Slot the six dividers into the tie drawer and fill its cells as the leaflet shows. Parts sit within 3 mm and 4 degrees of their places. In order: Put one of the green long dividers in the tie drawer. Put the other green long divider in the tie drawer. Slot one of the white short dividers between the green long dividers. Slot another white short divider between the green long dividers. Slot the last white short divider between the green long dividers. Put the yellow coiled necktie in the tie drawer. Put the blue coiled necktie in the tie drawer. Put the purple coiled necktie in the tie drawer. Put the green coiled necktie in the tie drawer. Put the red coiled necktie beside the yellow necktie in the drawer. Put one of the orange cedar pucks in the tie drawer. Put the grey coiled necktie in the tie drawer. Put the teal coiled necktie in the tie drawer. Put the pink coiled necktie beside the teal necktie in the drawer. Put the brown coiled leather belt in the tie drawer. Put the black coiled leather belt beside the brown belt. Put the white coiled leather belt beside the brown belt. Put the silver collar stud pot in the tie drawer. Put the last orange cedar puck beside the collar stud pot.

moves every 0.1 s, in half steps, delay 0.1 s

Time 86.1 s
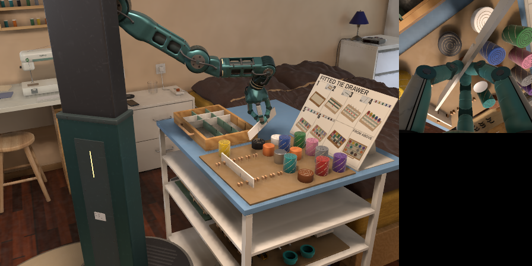C523 R558647626527596503585478452000t500488652i506503650m495503651e492579609

R486506583484426488500
R482506582484426490500
R480506582483426492500
R474506580483426492500
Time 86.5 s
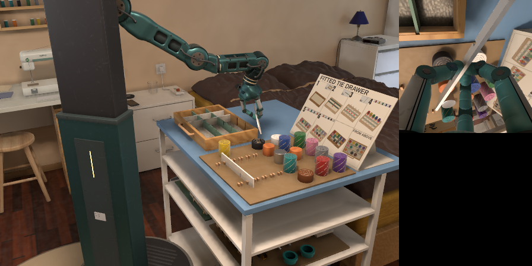C523 R555648642532595507595468500000t500488652i506503650m495503651e490580619

R472502582481426493500
R469502579481424493500
R469500579481424495500
R465502576481426495500
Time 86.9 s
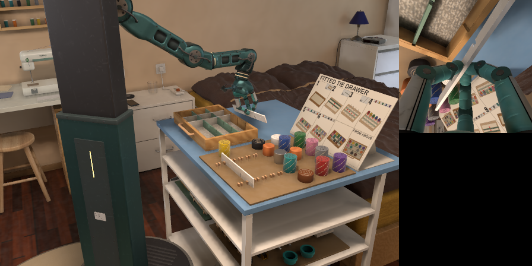C523 R548648659531594512577468555000t500488652i506503650m495503651e486580632

R464498572480426497500
R459502566480426499500
R456502561479426501500
R450504554479426503500
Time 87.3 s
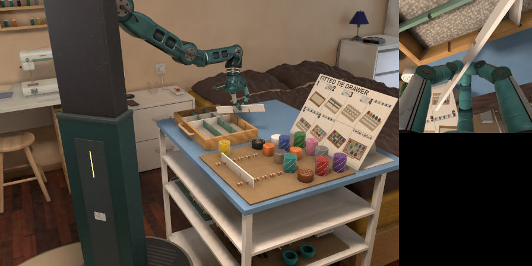C523 R539648674525596514535478591000t500488652i506503650m495503651e480580642

R439506539478426505500
R429512522478428505500
R423524502480434505500
R425530488482442506500
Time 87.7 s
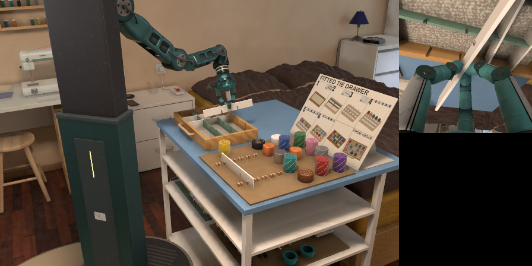C523 R525649681515599509482494598000t500488652i506503650m495503651e469587647

R437526472483464512500
R455516464482486516500
R477508476487498511500
R494504492495500505500
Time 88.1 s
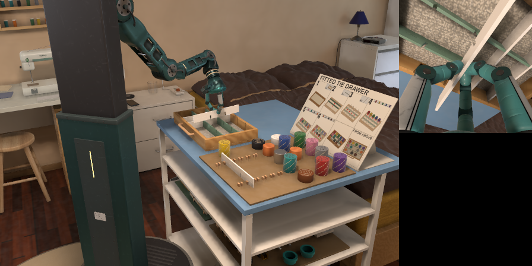C523 R513653674505600498461504592000t500488652i506503650m495503651e459596643

R498502500500500502500
hold
R500502500
R502504500
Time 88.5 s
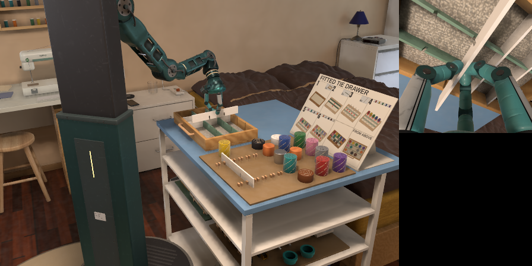C523 R512653674504600497461504592000t500488652i506503650m495503651e459596643

R502510500504498501500
R502518500506498501500
R500520500504498501500
R500516500
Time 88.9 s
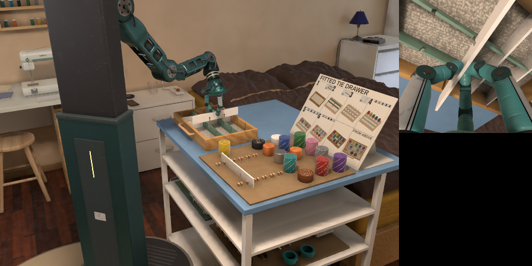C523 R513656674503600500460501591000t500488652i506503650m495503651e459597642

R500512500502500500500
R500510500
R500508500
R500506502500502498500
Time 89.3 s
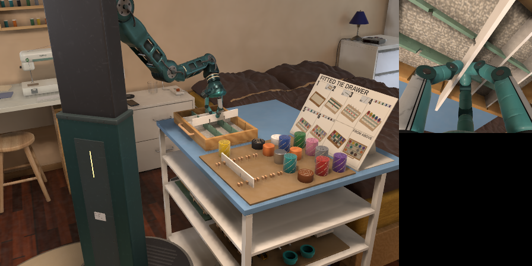C523 R512658674503600501459500591000t500488652i506503650m495503651e459597641

hold
R500504500500504500500m531482470
R500506498500502502500
R500508498
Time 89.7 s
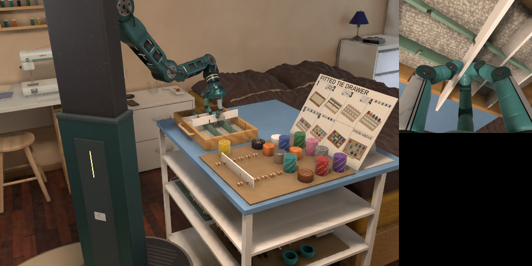C523 R512658674503600501461500592000t500488652i505503650m495503651e458597641

R500508500497500503500
R500508500497500503500
R501506502499498504500
R500504502
